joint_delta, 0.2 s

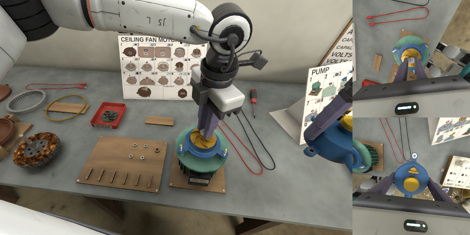R joints 100 56 -84 102 -81 102 -141, 451 -286 261, 0 0 -100, 15 -99 0, 108. L joints 109 14 -103 94 -72 81 25, 428 13 209, 0 0 -100, -78 -62 0, 23. Torso joints 373. Base. Head 15 48. Camera 147 20 560, 65 18 -74, 26 -97 0

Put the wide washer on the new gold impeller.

R504499502499503505502490 L494502495507492492505477 B500500500 E501500
